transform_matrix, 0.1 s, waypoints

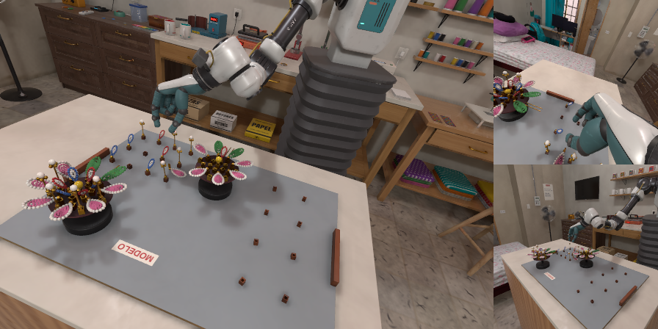R 483 -547 151, 35 -16 -92, -29 -96 5, 13, tips 15 27 124, 15 66 126, 6 43 74, -10 40 66, -22 39 59. Base. Camera 1015 -361 475, -80 5 -60, -7 98 16
matrix: 0.890 -0.289 0.352 0.483 -0.249 -0.956 -0.156 -0.547 0.382 0.051 -0.923 0.151; gripper: 0.013; thumb: 0.015 0.027 0.124; index: 0.015 0.066 0.126; middle: 0.006 0.043 0.074; ring: -0.010 0.040 0.066; little: -0.022 0.039 0.059
base: 0.000 0.000 0.000

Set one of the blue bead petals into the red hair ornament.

matrix: 0.909 -0.272 0.316 0.480 -0.232 -0.960 -0.159 -0.595 0.346 0.071 -0.935 0.130; index: 0.014 0.066 0.126; ring: -0.010 0.041 0.066
